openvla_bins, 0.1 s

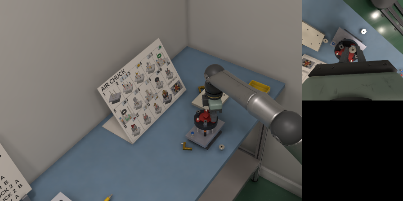R 254 63 1483, 9 71 70, 3 70 -72, 24. Base. Camera 1256, -9 -71 -70

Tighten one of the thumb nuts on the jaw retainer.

128 128 128 130 147 147 31 128 128 128
